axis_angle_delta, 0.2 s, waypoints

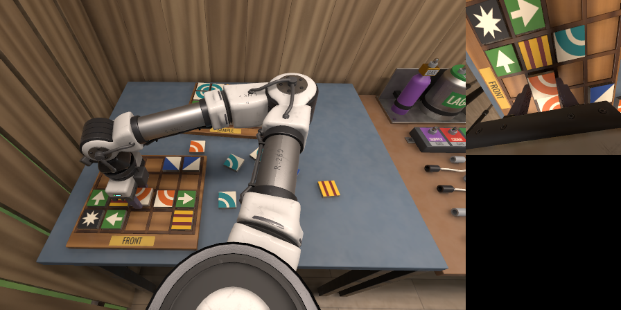R 535 249 51, 1 0 -100, 100 -1 1, 49. Base. Head 0 52. Camera 245 0 595, 62 0 -79, 0 -100 0

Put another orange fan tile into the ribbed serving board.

position: 0.0 0.1 -0.9; gripper: 3.9
base: 0.0 0.0 0.0
